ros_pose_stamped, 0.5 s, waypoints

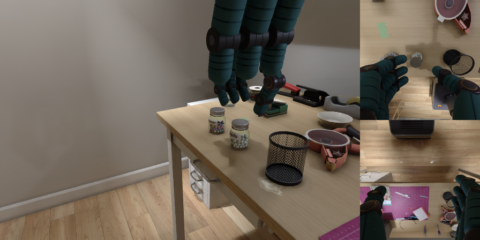R 646 97 309, 0 0 -100, 0 100 0, 202, tips 0 -119 232, 37 116 235, 0 116 235, -37 116 235. L 871 481 149, 0 3 -100, 0 -100 -3, 74, tips 0 52 232, 37 -50 234, 0 -50 234, -37 -50 234. Camera 460 -14 351, 37 85 -38, 91 -41 -4
right_pose: {position: {x: 0.6458, y: 0.0966, z: 0.3091}, orientation: {x: 0.000, y: -1.000, z: 0.001, w: 0.001}}
right_gripper: {position: 0.2017}
right_thumb: {thumb_x: 0.0000, thumb_y: -0.1190, thumb_z: 0.2321}
right_index: {index_x: 0.0368, index_y: 0.1163, index_z: 0.2347}
right_middle: {middle_x: 0.0000, middle_y: 0.1163, middle_z: 0.2347}
right_ring: {ring_x: -0.0368, ring_y: 0.1163, ring_z: 0.2347}
left_pose: {position: {x: 0.8712, y: 0.4809, z: 0.1487}, orientation: {x: -1.000, y: 0.000, z: 0.001, w: 0.016}}
left_gripper: {position: 0.0737}
left_thumb: {thumb_x: 0.0000, thumb_y: 0.0520, thumb_z: 0.2315}
left_index: {index_x: 0.0368, index_y: -0.0500, index_z: 0.2342}
left_middle: {middle_x: 0.0000, middle_y: -0.0500, middle_z: 0.2342}
left_ring: {ring_x: -0.0368, ring_y: -0.0500, ring_z: 0.2342}

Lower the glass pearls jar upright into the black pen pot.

right_pose: {position: {x: 0.6459, y: 0.0973, z: 0.3090}, orientation: {x: 0.000, y: -1.000, z: 0.000, w: 0.000}}
left_pose: {position: {x: 0.8694, y: 0.4868, z: 0.1394}, orientation: {x: -1.000, y: 0.000, z: 0.002, w: 0.015}}
left_gripper: {position: 0.0648}
left_thumb: {thumb_x: 0.0000, thumb_y: 0.0481, thumb_z: 0.2315}
left_index: {index_x: 0.0369, index_y: -0.0456, index_z: 0.2347}
left_middle: {middle_x: 0.0000, middle_y: -0.0456, middle_z: 0.2347}
left_ring: {ring_x: -0.0369, ring_y: -0.0456, ring_z: 0.2347}
